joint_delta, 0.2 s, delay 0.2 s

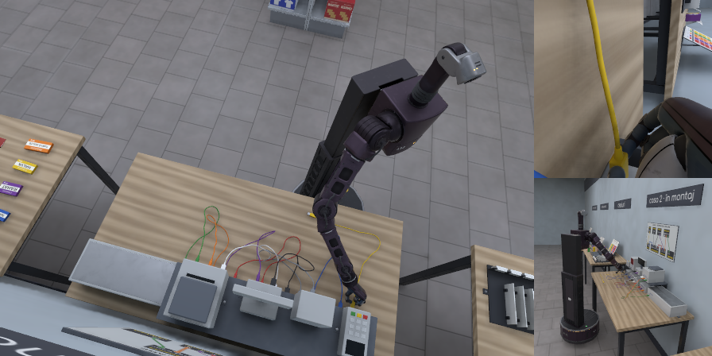R joints 20 39 -46 56 -15 -1 7, 534 -337 826, 55 -47 -69, 62 78 -3, 4, tips 15 27 91, 15 50 92, 6 38 53, -9 36 47, -18 35 43. Torso joints 842. Base. Camera 426 -771 2210, -36 23 -90, 43 90 6

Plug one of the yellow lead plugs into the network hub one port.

R531491478450507525506496t503524481i505478483m500499501r500499500l500500500 B500500500
